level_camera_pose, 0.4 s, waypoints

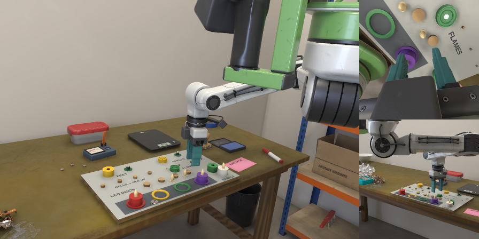R 77 409 894, 0 100 0, -28 0 96, 43. Camera 1234, 2 29 96, 100 -7 0
R519602473500600500472500596043

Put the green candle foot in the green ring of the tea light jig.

R506608484500600500477500597046
